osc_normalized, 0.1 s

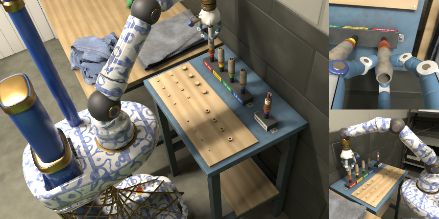R 595 212 150, 0 0 -100, 44 90 0, 20, tips 0 -18 146, 15 9 146, -16 9 146. Base. Camera 1 -877 1101, 19 65 -74, 89 -43 -14

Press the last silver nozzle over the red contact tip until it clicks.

[-0.002, 0.000, -0.030, 0.000, 0.000, 0.000, 0.92, 0.000, 0.000, 0.000, 0.000, 0.000, 0.000, 0.000, 0.000, 0.000, 0.000, 0.000, 0.000]
